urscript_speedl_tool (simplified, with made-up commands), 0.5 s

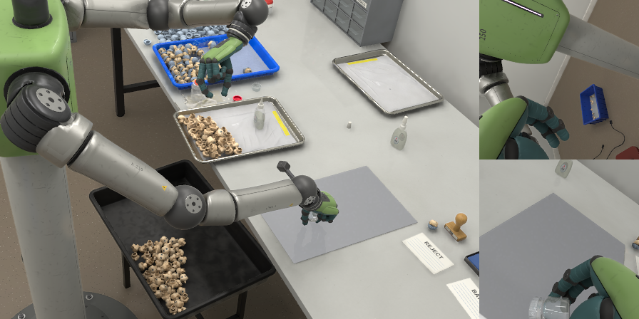R 303 1210 1166, -8 99 12, 84 0 54, 21, tips 15 24 125, 24 62 125, 6 59 125, -10 41 62, -21 39 56. L 16 883 1272, 11 87 -48, 92 9 37, 26, tips 15 -27 125, 24 -67 125, 6 -68 126, -10 -40 66, -21 -40 60. Camera 1233, 5 65 75, 100 -8 0

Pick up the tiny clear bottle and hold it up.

right: speedl(in_tool([-0.001, 0.000, 0.006, 0.00, 0.00, 0.00]), a=5)
right: rq_move(189)
right: set_thumb([-0.002, -0.009, 0.001])
right: set_index([0.001, 0.010, 0.002])
right: set_middle([0.000, 0.001, 0.000])
right: set_ring([0.000, 0.001, -0.005])
right: set_little([-0.001, 0.000, -0.002])
left: speedl(in_tool([0.000, 0.000, 0.000, 0.00, 0.00, 0.00]), a=5)
left: rq_move(186)
left: set_thumb([0.000, 0.000, 0.000])
left: set_index([0.000, 0.000, 0.000])
left: set_middle([0.000, 0.000, 0.000])
left: set_ring([0.000, 0.000, 0.000])
left: set_little([0.000, 0.000, 0.000])
